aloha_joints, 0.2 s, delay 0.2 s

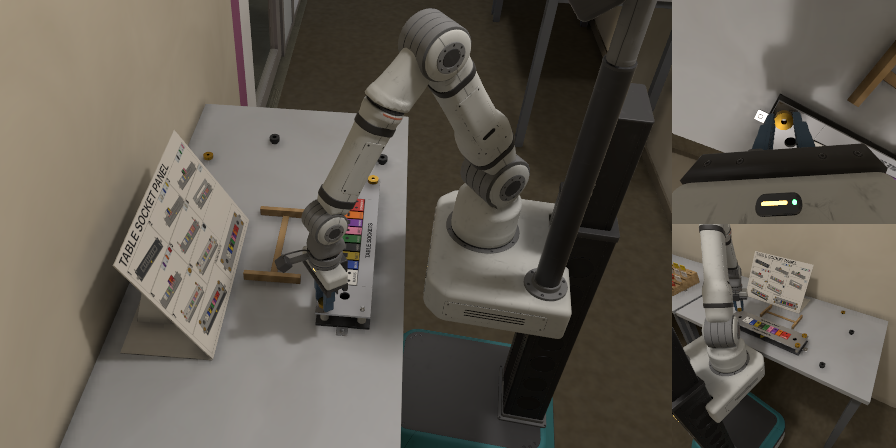R joints -40 25 127 0 28 1, 372 265 65, 0 0 -100, 64 -77 0, 25. Torso joints 480. Base. Camera 179 1176 1145, 14 -72 -68, -98 -20 1
[-0.705, 0.438, 2.219, 0.001, 0.485, 0.010, 0.23, 0.480, 0.000, 0.000, 0.000]

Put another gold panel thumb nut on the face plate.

[-0.704, 0.441, 2.219, 0.002, 0.482, 1.000, 0.19, 0.480, 0.000, 0.000, 0.000]
